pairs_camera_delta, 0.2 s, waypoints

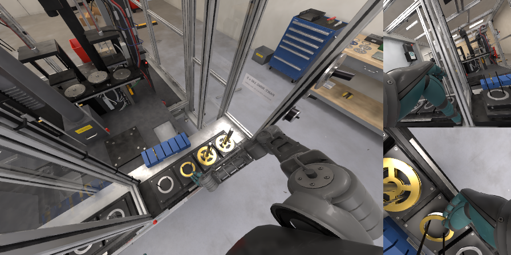R 17 307 852, -64 -19 74, 39 75 53, 7, tips 15 36 124, 21 57 126, 4 58 126, -13 51 121. L -141 534 499, -33 -10 94, 67 68 31, 96, tips 15 12 123, 21 -106 124, 4 -106 125, -13 -107 122. Base. Camera 986, 0 -53 -85

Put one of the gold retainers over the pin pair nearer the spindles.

R: position x=+5 y=+4 z=-3 grip=+12 thumb thumb_x=+0 thumb_y=-6 thumb_z=+0 index index_x=+0 index_y=+7 index_z=-1 middle middle_x=+0 middle_y=+5 middle_z=+0 ring ring_x=+0 ring_y=+11 ring_z=+0 | L: position x=+0 y=+0 z=+0 index index_x=+0 index_y=+0 index_z=+0 middle middle_x=+0 middle_y=+0 middle_z=+0 | base forward=+0 left=+0 turn_left=+0.0
